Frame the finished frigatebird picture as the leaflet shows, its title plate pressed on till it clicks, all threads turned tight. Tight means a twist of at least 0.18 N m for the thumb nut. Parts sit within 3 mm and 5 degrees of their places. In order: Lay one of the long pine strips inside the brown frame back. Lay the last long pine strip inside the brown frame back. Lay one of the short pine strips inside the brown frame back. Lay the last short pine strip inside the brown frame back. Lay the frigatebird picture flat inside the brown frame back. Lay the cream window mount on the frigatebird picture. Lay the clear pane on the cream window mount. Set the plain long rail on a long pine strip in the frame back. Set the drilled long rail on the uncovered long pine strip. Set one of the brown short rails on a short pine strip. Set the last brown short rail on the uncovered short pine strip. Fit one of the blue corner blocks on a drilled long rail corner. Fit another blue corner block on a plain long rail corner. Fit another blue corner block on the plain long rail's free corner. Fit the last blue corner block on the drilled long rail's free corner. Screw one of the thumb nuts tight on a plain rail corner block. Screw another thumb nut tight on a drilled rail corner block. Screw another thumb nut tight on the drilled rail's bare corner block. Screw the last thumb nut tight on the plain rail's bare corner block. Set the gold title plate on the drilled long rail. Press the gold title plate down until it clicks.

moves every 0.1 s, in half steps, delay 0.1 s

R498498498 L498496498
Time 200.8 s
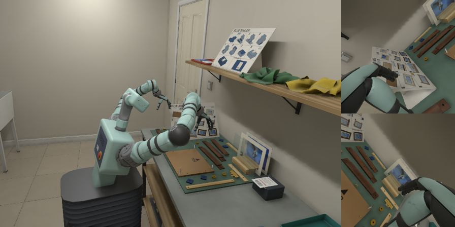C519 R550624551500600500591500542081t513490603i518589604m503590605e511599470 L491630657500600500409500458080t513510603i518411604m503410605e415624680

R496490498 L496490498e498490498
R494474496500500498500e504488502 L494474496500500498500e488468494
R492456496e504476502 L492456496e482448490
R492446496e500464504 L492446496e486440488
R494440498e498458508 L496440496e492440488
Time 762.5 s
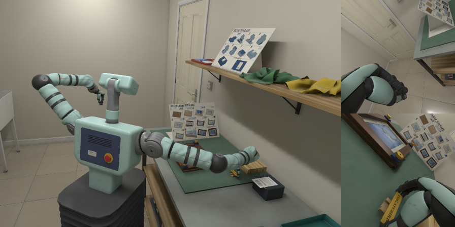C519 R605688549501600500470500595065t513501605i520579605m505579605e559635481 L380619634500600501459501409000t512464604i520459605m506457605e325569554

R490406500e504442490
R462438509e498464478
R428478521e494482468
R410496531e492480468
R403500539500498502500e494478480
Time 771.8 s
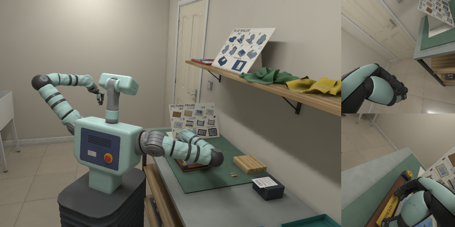C519 R517685587500600500466500594048t513509605i520570605m505569605e560642500 L380620634501600501459501409000t512464604i520459605m506457605e325570554

Rt500507499i500496500m500497500
Rt500497500i500501500m500502501
hold
Rm500502500
hold
R500498498
R500504498
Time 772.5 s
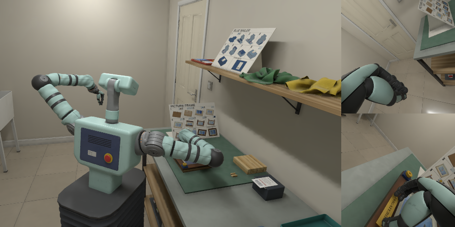C519 R517685587500600500466500594046t513510604i520569605m505568605e560642500 L380620634501600501459501409000t512464604i520459605m506457605e325570554

R500510498
R500512498
R500516498
R500522498500500500500
R500526498i500500501m500501501
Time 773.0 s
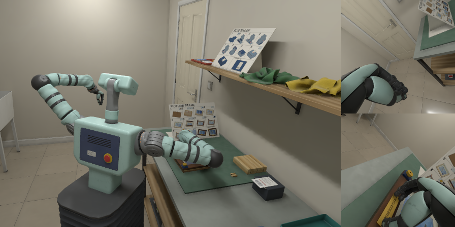C519 R517686587500600500466500594046t512509604i520569605m505568605e559643500 L379620633501600501459501409000t512464604i520459605m506457605e325569554

Ri500500501
hold
Rt501502501m501502501
hold
hold
R502500496m501503501 Lt500501500i500498500m500498500
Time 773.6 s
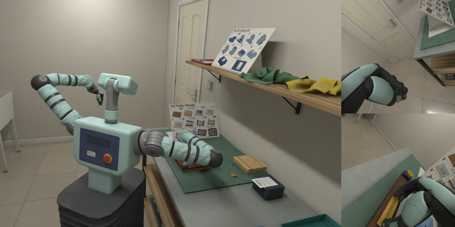C519 R517686587500600501466499594046t512509604i520568605m505568605e559643500 L379620633501600501459501409000t512464604i520459605m506457605e325570554

R504470496t502503500 Lt500515503i503484503m501484503
R506428496500502500500t501501500i501500500 Lt500532502i502468502m500473502
R508400488500506500500t500497500i500503500m500502500 Lt500536500i501465500m500471501
R518398478502516500500t499490500i500508500m499507500 Li498476498m499476498
R532404470500524500500t499487500i500511500m499510500 Li498487497
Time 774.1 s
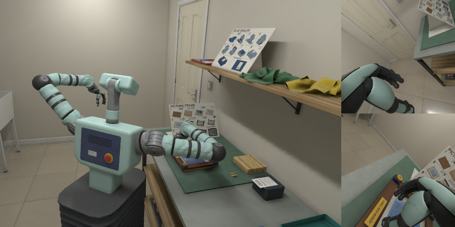C519 R520668585500600500472500596051t513508605i520572606m506572606e562629498 L380619634501600501459501409059t512497606i521424607m506426607e325570554

R542410467500528500500m500508499 Lt501505499
R549414465500532500500
R549416463500534500500
R549416461500534500500m500501500
R547414461500534500500
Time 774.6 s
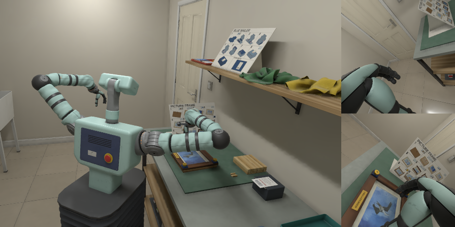C519 R533645575500600501502499600070t512498605i520580606m506580605e557603482 L380620634500600501459501409070t512502605i520419605m505419605e325570554

R547414461498534500500
R549416463498532500500
R547420465500530500500
R538434469500526500500
R526452476500520500500
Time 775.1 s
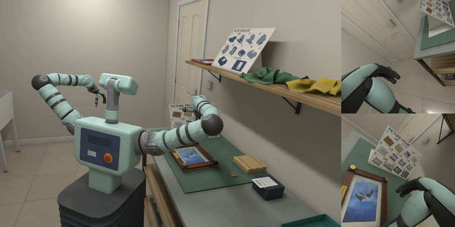C519 R545624566500600500531500595070t512498605i520580606m506581605e544584470 L380620634501600501459501409070t513502605i520419605m505419605e325570554

R514472486500510500500
hold
hold
hold
hold
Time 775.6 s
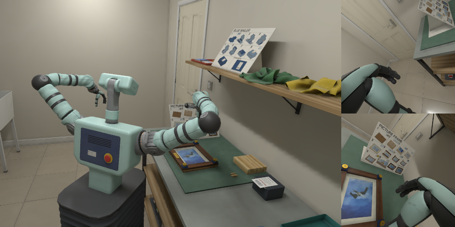C519 R547620564500600500535500594070t512498605i520580606m506581605e542583469 L380620634501600501459501409070t513502605i520419605m505419605e325570554

hold
hold
hold
hold
hold
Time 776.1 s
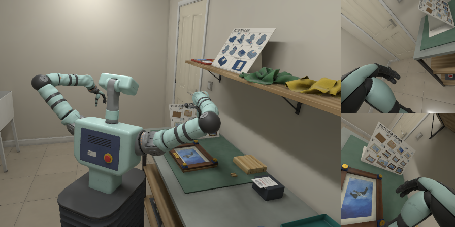C519 R547620564500600500535500594070t512498605i520580606m506581605e542583469 L380620634501600501459501409070t513502605i520419605m505419605e325570554

hold
hold
hold
hold
hold
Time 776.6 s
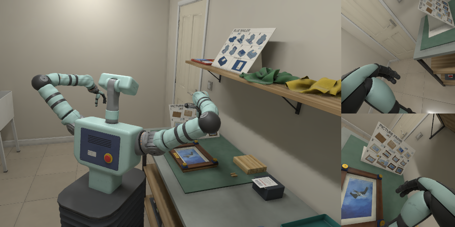C519 R547620564500600500535500594070t512498605i520580606m506581605e542583469 L380620634501600501459501409070t513502605i520419605m505419605e325570554

done
